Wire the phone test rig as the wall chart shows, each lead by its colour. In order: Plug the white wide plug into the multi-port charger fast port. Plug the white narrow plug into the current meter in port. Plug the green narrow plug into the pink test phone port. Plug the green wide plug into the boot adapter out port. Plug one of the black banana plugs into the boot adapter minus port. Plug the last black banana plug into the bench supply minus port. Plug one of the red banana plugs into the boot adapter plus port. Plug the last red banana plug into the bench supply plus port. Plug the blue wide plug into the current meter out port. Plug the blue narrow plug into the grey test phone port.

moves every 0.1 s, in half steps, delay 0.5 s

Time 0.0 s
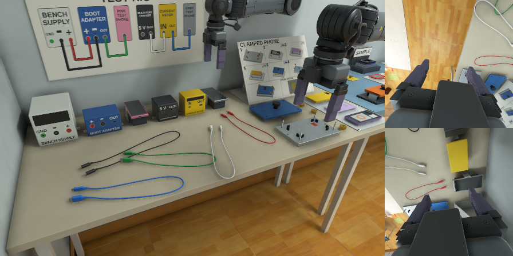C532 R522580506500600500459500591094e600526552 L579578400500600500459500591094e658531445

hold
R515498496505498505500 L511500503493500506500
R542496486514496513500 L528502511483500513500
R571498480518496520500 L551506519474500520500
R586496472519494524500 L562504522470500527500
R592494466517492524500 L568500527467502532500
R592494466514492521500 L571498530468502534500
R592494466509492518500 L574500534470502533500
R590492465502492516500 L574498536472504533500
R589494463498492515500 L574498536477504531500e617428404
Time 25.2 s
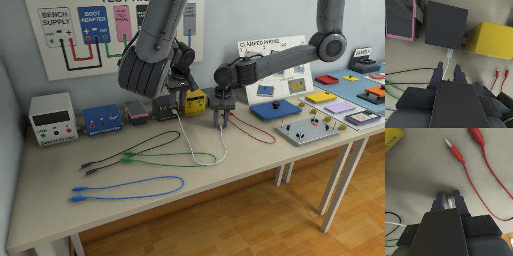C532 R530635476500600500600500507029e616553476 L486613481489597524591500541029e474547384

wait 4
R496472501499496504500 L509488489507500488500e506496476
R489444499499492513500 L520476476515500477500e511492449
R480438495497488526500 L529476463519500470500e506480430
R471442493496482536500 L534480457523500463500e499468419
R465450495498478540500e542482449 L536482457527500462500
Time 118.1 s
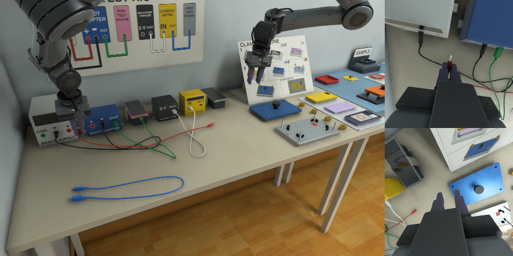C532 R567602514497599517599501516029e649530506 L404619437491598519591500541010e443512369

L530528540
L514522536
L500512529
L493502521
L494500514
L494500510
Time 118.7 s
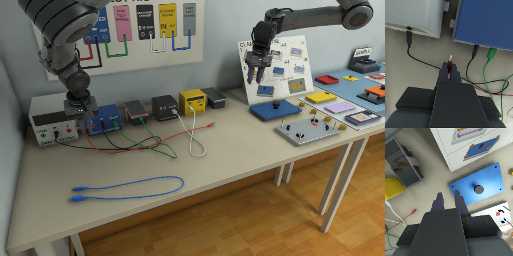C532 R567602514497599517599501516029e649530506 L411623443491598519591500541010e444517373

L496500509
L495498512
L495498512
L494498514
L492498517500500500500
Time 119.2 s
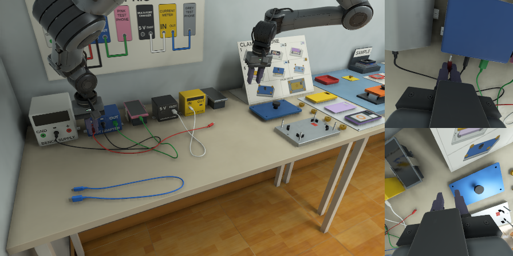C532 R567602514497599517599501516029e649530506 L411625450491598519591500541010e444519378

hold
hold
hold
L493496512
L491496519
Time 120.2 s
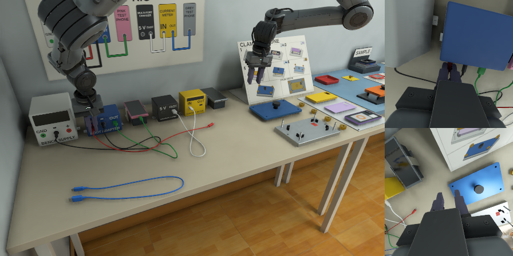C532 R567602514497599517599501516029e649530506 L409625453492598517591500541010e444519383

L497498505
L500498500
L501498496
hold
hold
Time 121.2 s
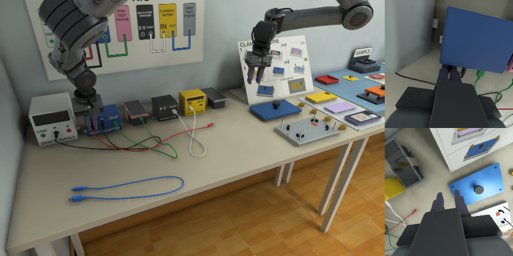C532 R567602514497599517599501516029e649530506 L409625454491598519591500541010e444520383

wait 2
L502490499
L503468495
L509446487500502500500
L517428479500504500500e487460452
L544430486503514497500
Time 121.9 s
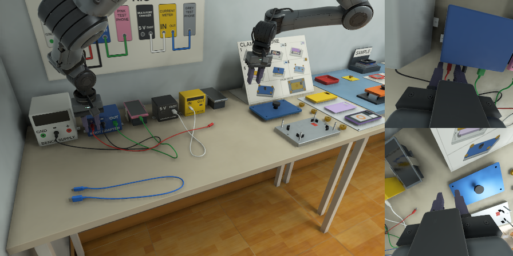C532 R567602514497599517599501516029e649530506 L409625453491598519591500541029e444520382

L578450505507532496500
L603470521509544495500
L611476526510546497500
L606478525510546497500
L606482523508546500500
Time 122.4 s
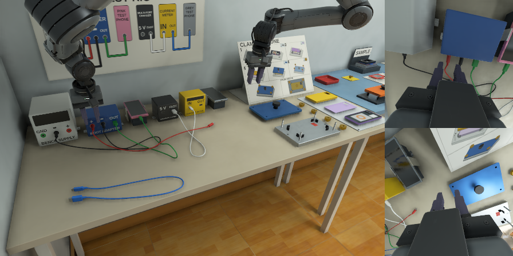C532 R567602514497599517599501516029e649530506 L412611450492598520592500539029e442512372

L604484523507544502500
L604486523505544503500
L603488521503544503500
L601488520501544504500e499518534
L601490520499544504500e498520544
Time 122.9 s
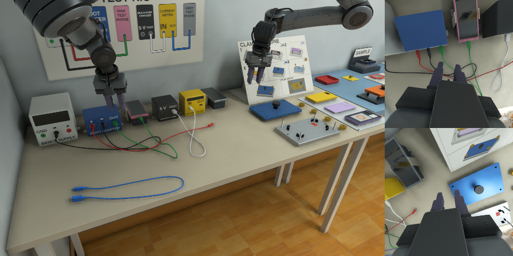C532 R567602514497599517599501516029e649530506 L440603456504596529600497498029e443511366

L599492521497544505500
L600496518497544505500
L598498517495544505500
L596500517493544506500
L597504519493544504500e510522605
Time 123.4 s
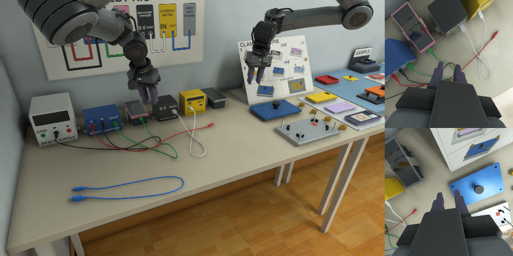C532 R567602514497599517599501516029e649530507 L469599462513595528590501457029e444516373

L581514515493538504500e507510600
Re501500498 L554522508493526504500e513510569
L532518502494514502500
L513510501
L502504499500502500500
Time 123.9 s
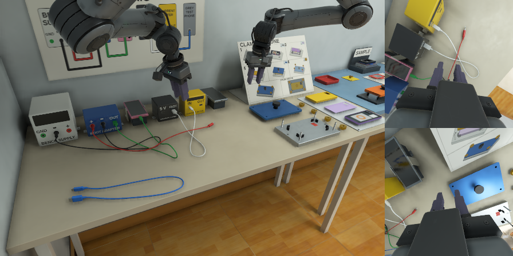C532 R567602514497599517599501516029e649530506 L497599467518597518564502423029e446524396

hold
L500500500
hold
hold
L518524512504486499500
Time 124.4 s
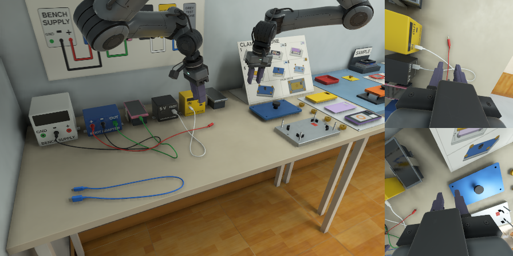C532 R567602514497599517599501516029e649530506 L508603469518598510549500413029e449526406

L538552525506472498500
L550574530502468499500
L548582532498466501500
L534572524498474501500
L520552511498486501500
L507528502
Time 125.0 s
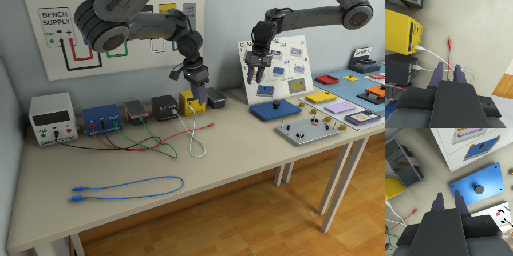C532 R567602514497599517599501516029e649530506 L510606471517598513555501416029e452530406

L502510501500498500500
hold
hold
hold
L498516501
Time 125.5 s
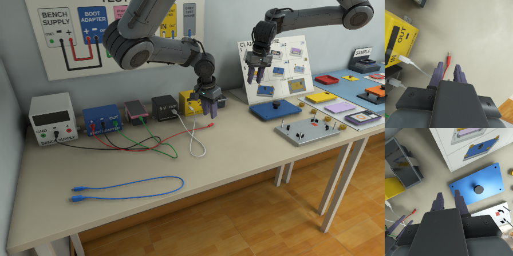C532 R567602514497599517599501516029e649530506 L520624477514598515572500430029e463538409

L498532501
L500538500
L500536500
L498528501
L498516501
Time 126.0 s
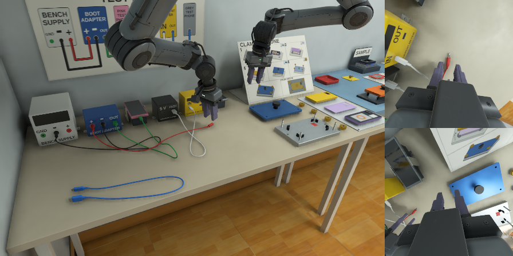C532 R567602514497599517599501516029e649530506 L519626477514598515572500431029e463539409

L500508500
hold
hold
L500500500500500500471
hold
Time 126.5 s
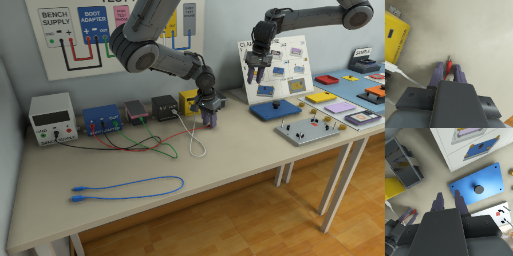C532 R567602514497599517599501516029e649530506 L519635477514598515572500431029e465540409

hold
hold
hold
hold
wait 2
L492470488499496498500e482490488
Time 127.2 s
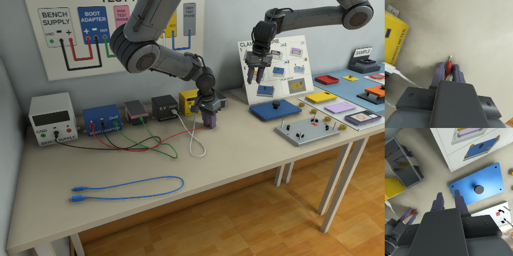C532 R567602514497599517599501516029e649530506 L519635477514598515572500431010e465540409

L483442476499494498500
L459434464497488497500
L440436456494482493500
L422444451493478491500
L414456451494476493500
L410466452494476493500
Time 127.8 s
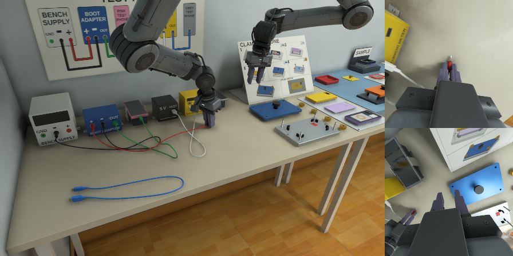C532 R567602514497599517599501516029e649530506 L518629475514598515574500433010e462538406

L409472455494476493500e463450440
L407476457495476495500e468450443
L408480459495476497500e474454445
L409484456495476497500
L408488459495476497500
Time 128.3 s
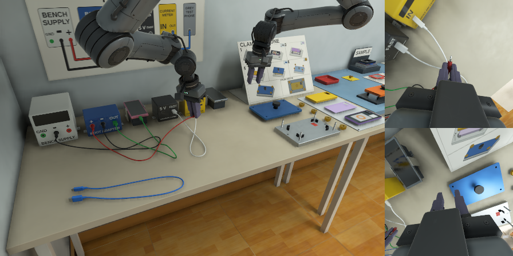C532 R567602514497599517599501516029e649530506 L497614462518597514586492449010e450528388

L406490461496476499500
L405492464496476501500
L405494464496476501500
L407496465497476503500
L408498467497476503500
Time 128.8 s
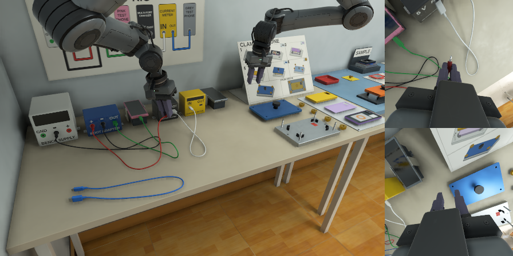C532 R567602514497599517599501516029e649530506 L474609451518597513594487469010e444515372

L408500467499476504500
L409500469499478504500
L409502469499478504500
L410506473500478506500
L410508475500478508500
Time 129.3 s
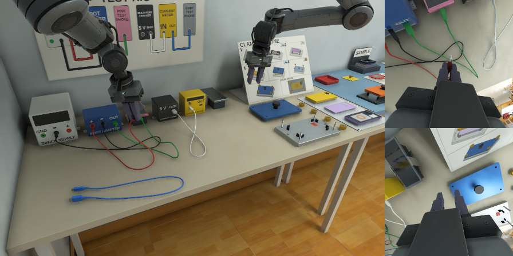C532 R567602514497599517599501516029e649530506 L448608440514598514599487492010e442507364

L411508477502478508500e495492504
L409510479502478508500
L410514483502478508500
L413520486502480508500
L415526494503482510500
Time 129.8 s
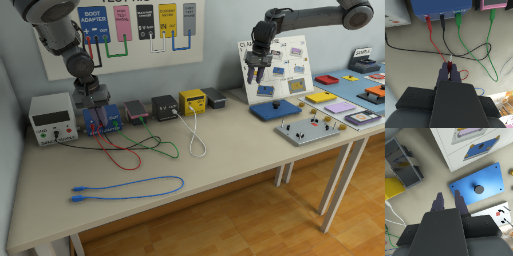C532 R567602514497599517599501516029e649530506 L422608432507599515599491514010e442504361

L420530503502482508500
L443530512502488506500
L467526515501494504500
L487516512
L495506505
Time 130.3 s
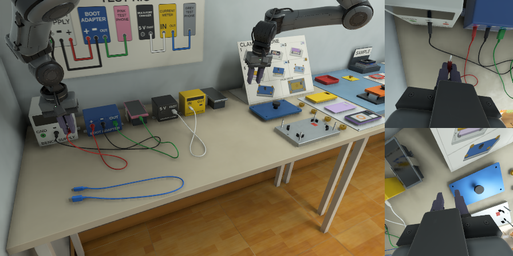C532 R567602514497599517599501516029e649530506 L395614427495598518593498535010e440506367

hold
hold
hold
L520504511
L537512523
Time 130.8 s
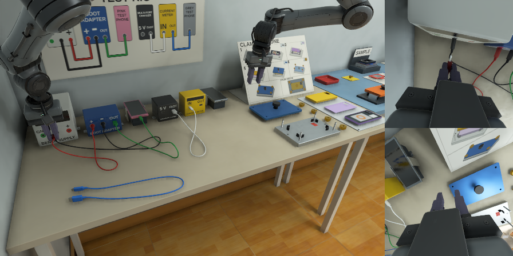C532 R567602514497599517599501516029e649530506 L386619429492598519591500541010e440511376

L538524533
L528528540
L512520536
L500510529
L495504520
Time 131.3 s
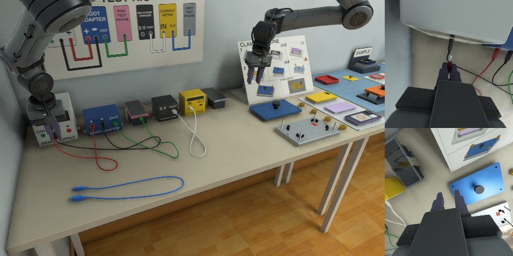C532 R567602514497599517599501516029e649530506 L391621433491598519591500541010e440511376

L495500514
L494500510
L494500510
L495498512
L495498514
